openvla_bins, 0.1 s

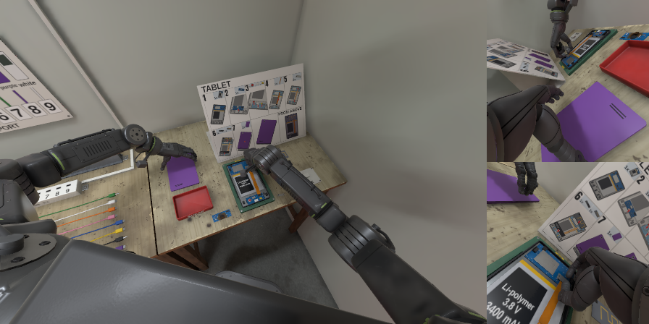R 23 16 748, -2 54 84, -37 -79 50, 1, tips 14 29 91, 15 50 92, 5 36 62, -8 34 55, -18 33 49. L -247 11 732, 1 60 80, -93 29 -21, 81, tips 12 24 96, 18 -102 96, 3 -103 97, -10 -103 94, -24 -99 77. Base. Head 13 54. Camera 641, 0 -58 -82

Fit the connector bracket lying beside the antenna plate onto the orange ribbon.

128 128 128 127 129 129 1 128 128 128 128 127 128 128 128 128 128 128 128 128 128 128 128 128 128 128 128 128 255 128 128 128 128 128 128 128 128 128 128 128 128 128 128 128 128 128 128 128 128
